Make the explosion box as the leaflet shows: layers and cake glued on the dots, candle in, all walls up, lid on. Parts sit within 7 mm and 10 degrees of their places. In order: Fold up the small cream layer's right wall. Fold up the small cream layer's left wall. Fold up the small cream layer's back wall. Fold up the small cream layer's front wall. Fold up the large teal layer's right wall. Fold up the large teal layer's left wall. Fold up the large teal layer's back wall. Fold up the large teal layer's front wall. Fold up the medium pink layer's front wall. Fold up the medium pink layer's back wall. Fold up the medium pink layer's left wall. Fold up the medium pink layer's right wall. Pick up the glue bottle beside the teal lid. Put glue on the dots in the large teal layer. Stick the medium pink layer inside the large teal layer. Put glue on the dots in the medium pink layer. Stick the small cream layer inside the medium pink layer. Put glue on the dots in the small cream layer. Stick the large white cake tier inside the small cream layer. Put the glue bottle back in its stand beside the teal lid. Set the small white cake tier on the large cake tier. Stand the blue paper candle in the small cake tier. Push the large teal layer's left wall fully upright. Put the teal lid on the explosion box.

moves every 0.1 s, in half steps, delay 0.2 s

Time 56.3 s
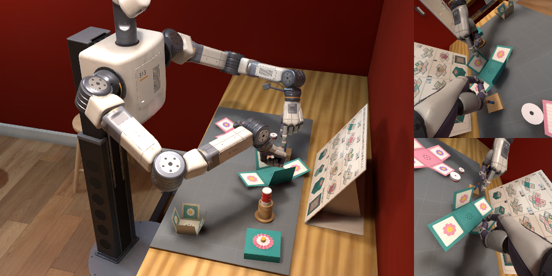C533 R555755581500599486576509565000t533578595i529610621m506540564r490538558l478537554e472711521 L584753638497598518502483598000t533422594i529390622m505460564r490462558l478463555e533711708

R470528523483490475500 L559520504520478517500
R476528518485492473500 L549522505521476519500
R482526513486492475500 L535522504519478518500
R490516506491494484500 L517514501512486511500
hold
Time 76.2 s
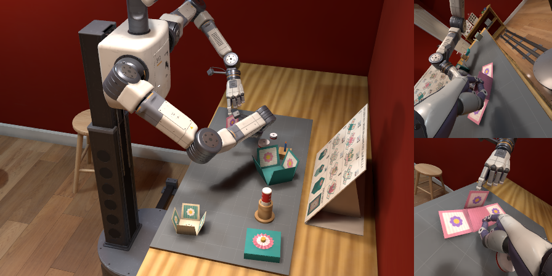C533 R545775657480598503508498600000t533578595i528610622m506540564r490538558l478537554e501722572 L536764700519597484511514598000t533422594i529390622m505460564r490462558l478463555e486684784

L489486509
R500496497 L470472529
R502482496 L456480541i500501500
R512472487 L463494537
R527472474i500500501 L483502523
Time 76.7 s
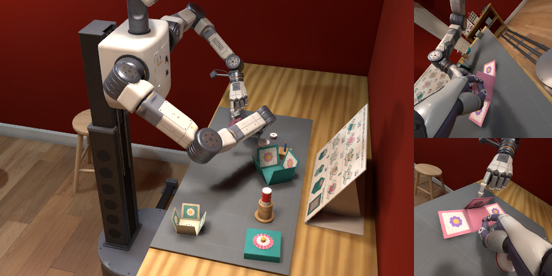C533 R545774657479598503508499600000t533578595i528607622m506540564r490538558l478537554e501721572 L535764701519597484511514598000t533422594i529389621m505460564r490462558l478463555e487675785

R527494474i500503499 L498500504
R517518486e504496502 L508496493
R503530497 L517498480
R498524501i501502499 L529504467
R497514503 L535520467
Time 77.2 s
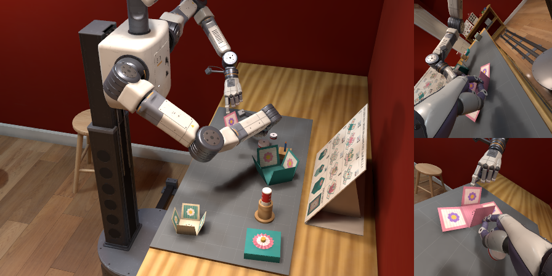C533 R550773652479598502508500600000t533578595i528608622m506540564r490538558l478537554e502719571 L533763704519597484511514598000t533422594i529391621m505460564r490462558l478463555e487672785

R498506501 L532538472
L523546480i500500501
L512540487i499500501
R502500499 L503534497
L494530505
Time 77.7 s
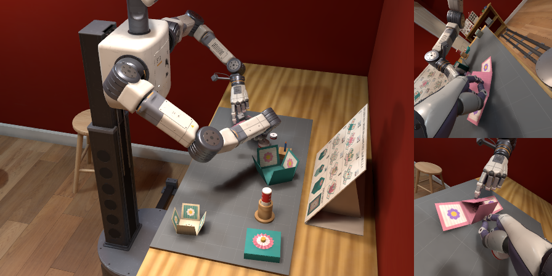C533 R549775653480598502508500600000t533578595i529610621m506540564r490538558l478537554e502720572 L539771697519597484511514598000t533422594i529390621m505460564r490462558l478463555e484698782

R502500499 L491522508
hold
hold
Li501502501
Li502502501
